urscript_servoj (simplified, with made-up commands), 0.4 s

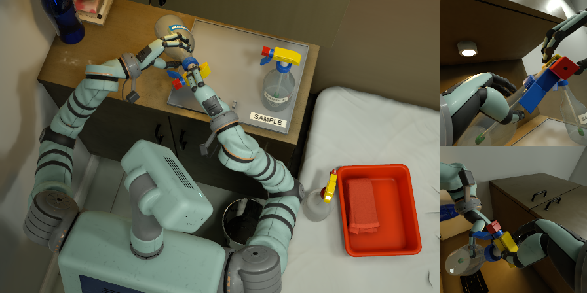R joints 70 20 -14 137 42 -81 30, 535 2 1037, 80 44 -41, 16 50 85, 17, tips 16 27 104, 19 58 105, 4 56 103. L joints 65 36 -4 121 71 -68 56, 598 57 994, 32 -77 -55, -70 19 -69, 29, tips 7 -21 104, 20 -60 105, 2 -66 105. Torso joints 70. Base. Camera 0 -189 2150, 33 8 -94, 26 -97 0
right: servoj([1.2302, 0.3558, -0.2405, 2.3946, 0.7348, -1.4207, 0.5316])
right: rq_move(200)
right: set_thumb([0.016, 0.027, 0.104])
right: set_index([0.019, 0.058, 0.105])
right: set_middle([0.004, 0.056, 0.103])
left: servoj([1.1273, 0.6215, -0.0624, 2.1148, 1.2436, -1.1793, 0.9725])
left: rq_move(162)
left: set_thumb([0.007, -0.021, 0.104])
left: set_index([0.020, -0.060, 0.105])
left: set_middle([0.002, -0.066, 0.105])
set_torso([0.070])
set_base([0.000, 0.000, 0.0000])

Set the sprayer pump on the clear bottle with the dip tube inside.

right: servoj([1.2790, 0.0946, -0.3659, 2.3993, 0.3566, -1.9009, 1.2276])
right: rq_move(249)
right: set_thumb([0.017, 0.056, 0.090])
right: set_index([0.018, 0.042, 0.100])
right: set_middle([0.004, 0.043, 0.097])
left: servoj([1.1263, 0.6199, -0.0633, 2.1189, 1.2413, -1.1776, 0.9706])
left: rq_move(209)
left: set_thumb([0.011, -0.048, 0.095])
left: set_index([0.019, -0.047, 0.101])
left: set_middle([0.003, -0.052, 0.101])
set_base([0.000, 0.000, -0.0002])
